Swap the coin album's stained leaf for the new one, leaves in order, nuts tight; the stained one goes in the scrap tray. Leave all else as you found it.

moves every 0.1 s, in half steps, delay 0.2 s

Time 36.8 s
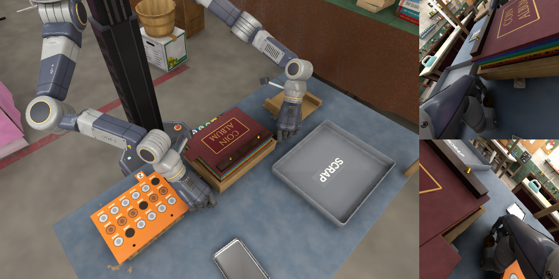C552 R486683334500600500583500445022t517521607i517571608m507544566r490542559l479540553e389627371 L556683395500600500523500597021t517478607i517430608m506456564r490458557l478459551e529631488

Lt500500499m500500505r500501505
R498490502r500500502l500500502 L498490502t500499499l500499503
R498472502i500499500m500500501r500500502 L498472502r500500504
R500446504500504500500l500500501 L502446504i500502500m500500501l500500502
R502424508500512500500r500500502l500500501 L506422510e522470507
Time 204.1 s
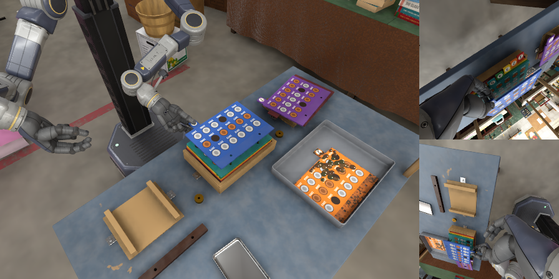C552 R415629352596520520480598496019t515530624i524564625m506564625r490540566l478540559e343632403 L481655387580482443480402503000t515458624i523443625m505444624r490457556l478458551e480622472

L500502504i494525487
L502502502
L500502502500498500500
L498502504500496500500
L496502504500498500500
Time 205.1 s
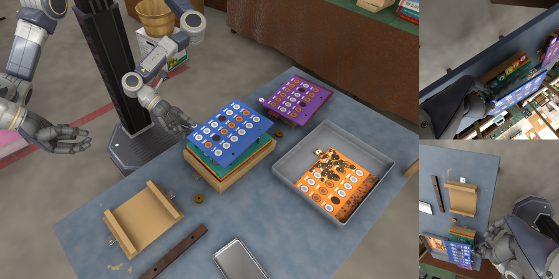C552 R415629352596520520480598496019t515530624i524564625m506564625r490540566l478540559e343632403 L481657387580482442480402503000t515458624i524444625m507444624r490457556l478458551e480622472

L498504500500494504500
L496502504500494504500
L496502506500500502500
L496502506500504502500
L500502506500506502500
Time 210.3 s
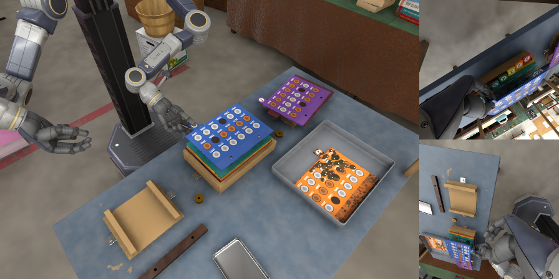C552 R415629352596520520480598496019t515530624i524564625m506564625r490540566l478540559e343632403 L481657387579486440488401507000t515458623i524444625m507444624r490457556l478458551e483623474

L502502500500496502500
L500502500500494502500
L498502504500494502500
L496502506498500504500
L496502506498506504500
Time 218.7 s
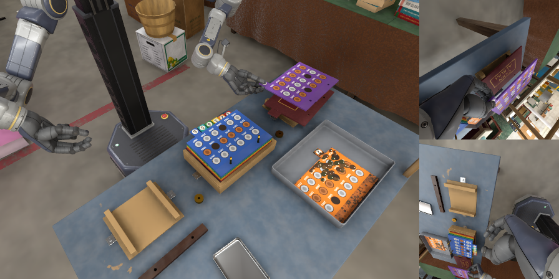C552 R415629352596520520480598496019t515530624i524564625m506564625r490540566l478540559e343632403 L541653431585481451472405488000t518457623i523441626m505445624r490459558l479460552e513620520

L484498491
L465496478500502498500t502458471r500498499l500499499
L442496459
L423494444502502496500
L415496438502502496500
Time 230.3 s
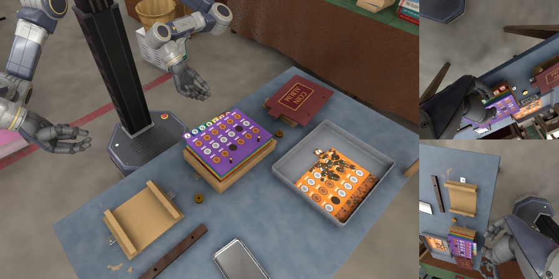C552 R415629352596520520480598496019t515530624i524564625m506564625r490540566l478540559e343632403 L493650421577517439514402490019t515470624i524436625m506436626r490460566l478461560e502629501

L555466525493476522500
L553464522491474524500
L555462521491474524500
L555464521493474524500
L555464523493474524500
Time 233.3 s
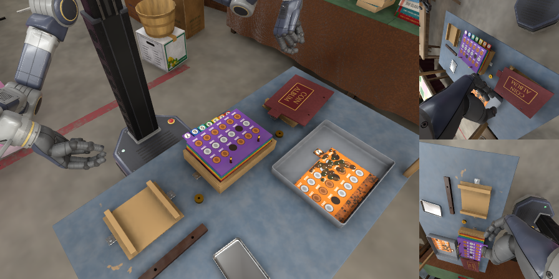C552 R430629338596520520480598496019t515530624i524564625m506564625r490540566l478540559e355632391 L566617433564577496566448554019t515470624i524436625m506436626r490460566l478461560e527611500

B526503500
B515502500
hold
hold
hold
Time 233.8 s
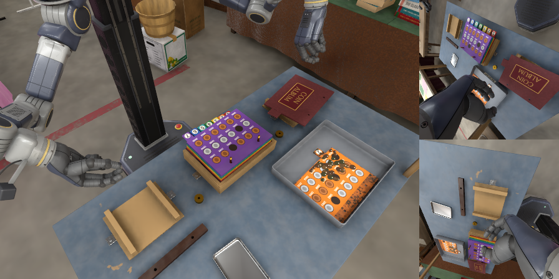C552 R441629328596521520480598496019t515530624i524564625m506564625r490540566l478540559e367632380 L577617423564577496566448554019t515470624i524436625m506436626r490460566l478461560e540611489

hold
hold
hold
hold
hold
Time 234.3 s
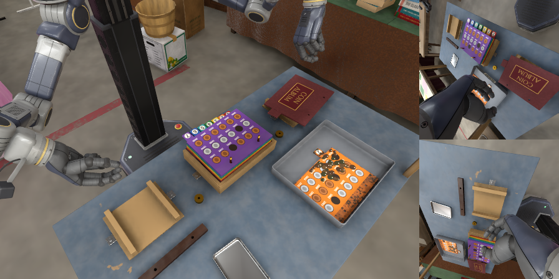C552 R440629329596520520480598496019t515530624i524564625m506564625r490540566l478540559e368632380 L576617423564577496566448554019t515470624i524436625m506436626r490460566l478461560e540611489

hold
hold
R515500515e496500500 L502500500498496504500
R531504531500500502500e492502504 L504500498496490508500
R550506552e502510508 L506498496495484514500
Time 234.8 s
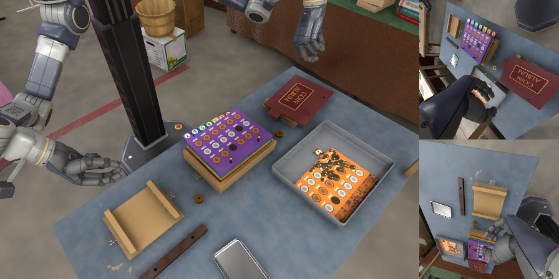C552 R441629329596520520480598496019t515530624i524564625m506564625r490540566l478540559e368632380 L576616423564577496566448554019t515470624i524436625m506436626r490460566l478461560e540611489

R565508567498498502500 L508496494493478520500
R574508575498498504500 L510496494493476522500
R574510575 L510496494493474522500
R574510575500500502500e530516503 L510498494491474522500
R574510573500498504500e530510499 L510498494491476520500
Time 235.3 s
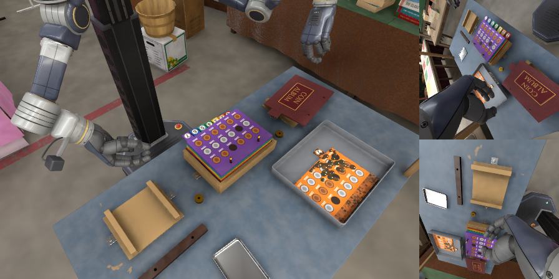C552 R457631345595523521477597495019t515530624i524564625m506564625r490540566l478540559e370636382 L578616421550587502562462569019t515470624i524436625m506436626r490460566l478461560e540608485

R572508573498498504500e536508494 L510496494493476520500
R574508575e540508496 L508498494493476522500
R574510575500500502500e552510500 L508498494491476522500
R572510573500498504500e558508499 L510498494491474520500
R572510573e558502495 L510498496493474520500
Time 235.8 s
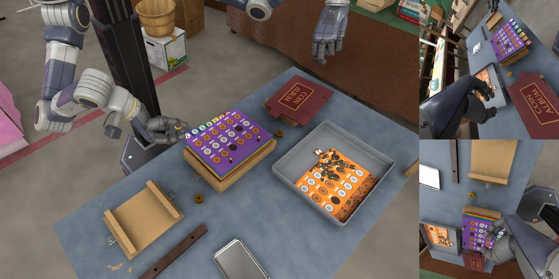C552 R478635365594526521475597494019t515530624i524564625m506564625r490540566l478540559e379640382 L580616419529596505550480584019t515470624i524436625m506436626r490460566l478461560e540605482

R574510575498500502500e556496491 L508498496493476522500
R572510575498500504500e560490491 L508498494491476522500
R572510573498498504500e566486495 L508498494491476520500
R575512569498496504500e570482497 L506500498495482514500
R577514564498496506500e576478496 L504498500496488510500
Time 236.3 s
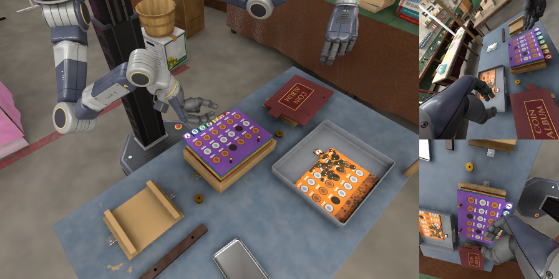C552 R499638385593530522471595493019t515530624i524564625m506564625r490540566l478540559e395640381 L582616417507600502531496595019t515470624i524436625m506436626r490460566l478461560e540603481

R579516556496494510500e584470498 L500498500
R582520550497490512500e588462504
R584522548497488512500e591458512
R584522550495488514500e593456520
R584522550495488514500e594454532
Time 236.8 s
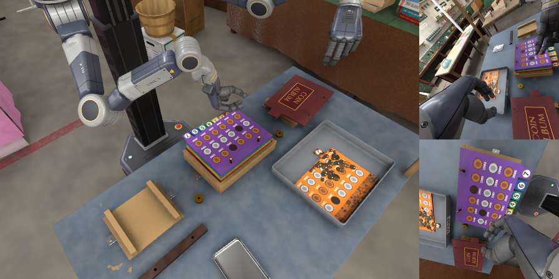C552 R521643401588539527463592488019t515530624i524564625m506564625r490540566l478540559e417633380 L583616416500600500524500597019t515470624i524436625m506436626r490460566l478461560e540602481

R582524546495488512500e590456542
R568532539496490510500e572466543
R551542530498492508500
R529554515498496504500
R508566504
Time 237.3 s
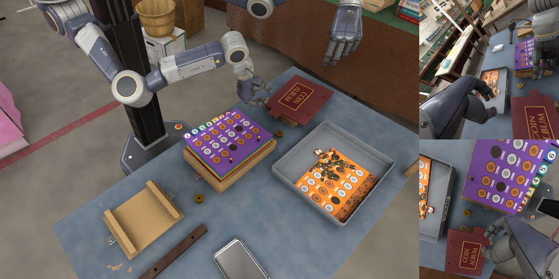C552 R543652414579550534454586480019t515530624i524564625m506564625r490540566l478540559e441621389 L583617416500600500524500597019t515470624i524436625m506436626r490460566l478461560e540602481

R500572498
R502568500
R508550502
R516530503
R524512505
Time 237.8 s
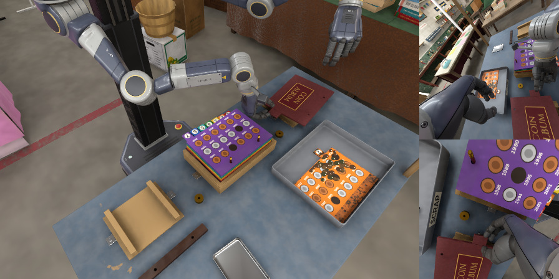C552 R547670415578552534453586479019t515530624i524564625m506564625r490540566l478540559e443626396 L583617416500600500524500597019t515470624i524436625m506436626r490460566l478461560e540602481

R526502505
R520498505
R512496503
R504496502
hold
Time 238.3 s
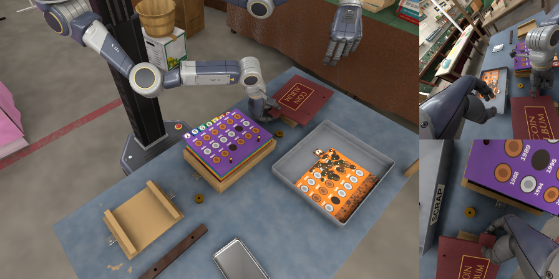C552 R554673417578552534453586479019t515530624i524564625m506564625r490540566l478540559e449624402 L583617416500600500524500597019t515470624i524436625m506436626r490460566l478461560e540602481

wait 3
L494498500
R496500498 L492498498500498500500
hold
hold
L496498500
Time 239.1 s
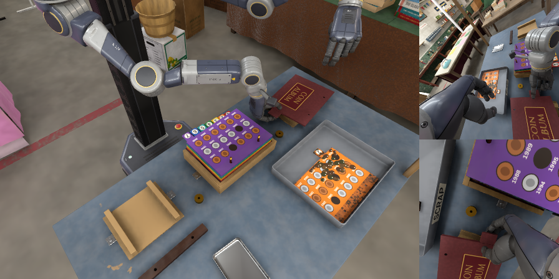C552 R554673416579552534453586479019t515530624i524564625m506564625r490540566l478540559e450623402 L583617416500600500523500597019t515470624i524436625m506436626r490460566l478461560e540603481

hold
R496496500502500498500t500504501i500495500m500495500
R494494500504500492500
R492492498507500484500t500504500i500494500m500495500e473520477
R490490496511500475500t500506500i499500500m500494500
R488488497513500469500t500506500i500501500m500494500
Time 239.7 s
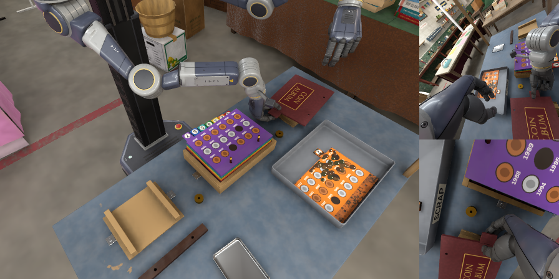C552 R554672416581548535456588481012t515533625i524560626m506560626r490540566l478540559e448624401 L583617416500600500523500597019t515470624i524436625m506436626r490460566l478461560e540603481

R488484497513500469500t500505500m500499500
R490482496515500471500t500504500m500501499
R492484498513500473500t502520492i498489497m499488494r500500498l501500499
R494484500511500475500t505536480i496481492m498479488r500500497l501500498
R496482500513500475500t507543469i496476488m498473483r500500497l501500497
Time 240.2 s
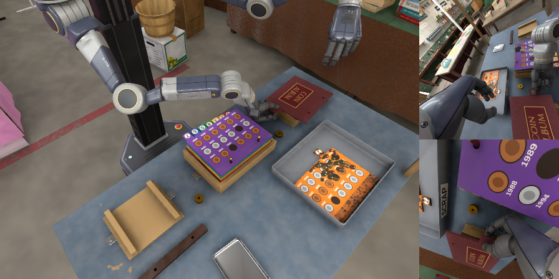C552 R552668415590520539481598493005t515539625i524560626m506558626r490540566l478540559e435635396 L583617416500600500523500597019t515470624i524436625m506436626r490460566l478461560e540603481

R498482500515500473500t507543470i497479489r500500497
R498482500515500471500i498479489r500500497l500500498e474526509
R496478502517500471500m498475486r500500497l500500498
R496472500515500471500t508544470i498480490r500500497l500501498
R496466500513500475500
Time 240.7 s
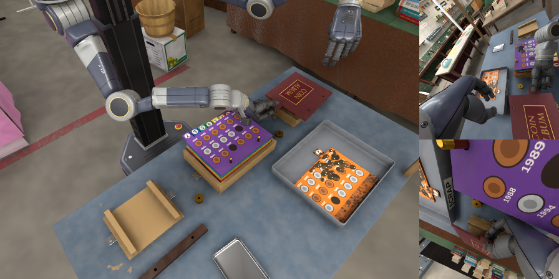C552 R552663416591493540505600505000t515540624i521555624m506555625r490540561l479540555e427644398 L583617416500600500523500597019t515470624i524436625m506436626r490460566l478461560e540603481

R498452500r500501497l500501498
R498444500504500494500
R496450502
R496464502t506545469i495481491m498476485r499501499l500501498
R498478500
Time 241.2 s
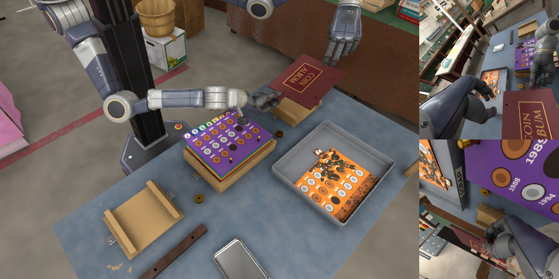C552 R552651415589477539519597512000t516540624i524555624m506555625r490541557l478541552e424647399 L583617416500600500523500597019t515470624i524436625m506436626r490460566l478461560e540603481

R498492500
Rr500502499
hold
R492498498
R479496489e486502493
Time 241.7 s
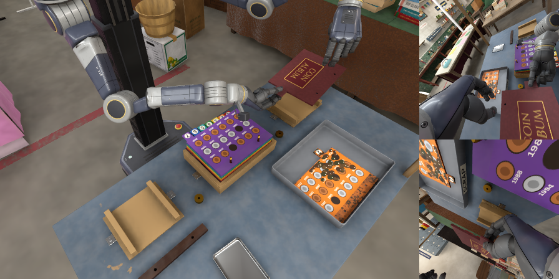C552 R552648415589478539519597512000t516540624i523555624m506555625r490542556l478542551e425646398 L583617416500600500523500597019t515470624i524436625m506436626r490460566l478461560e540603481

R463496476500502498500e469508489
R440496459
R421498448500502498500
R415496442498504498500
R415496442498504500500
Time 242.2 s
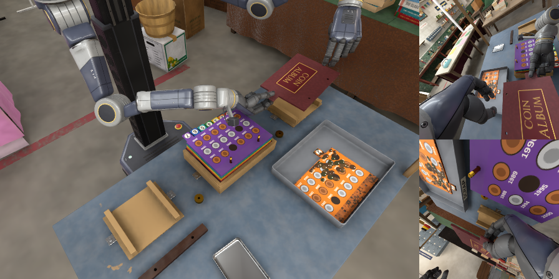C552 R543648408590478538519597512000t516540624i523555624m506555625r490543556l478542551e418648397 L583617416500600500523500597019t515470624i524436625m506436626r490460566l478461560e540603481

R415496442498504500500e440518505
R415496442
R415496442498502498500
R415496442498504498500
R415496442
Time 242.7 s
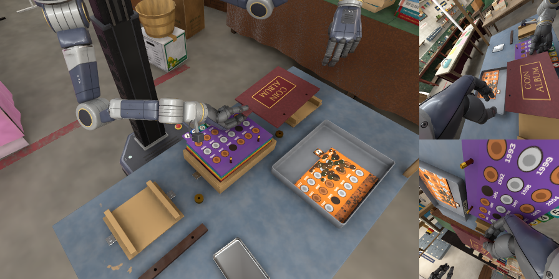C552 R520647392591480535519598509000t516540624i523555624m506555625r490543556l478542551e400655399 L583617416500600500523500597019t515470624i524436625m506436626r490460566l478461560e540603481

R415496442500502498500
R415496442498504500500e464504508
R415498442e466500504
R417502440498502498500e472500503
R423508444500502498500
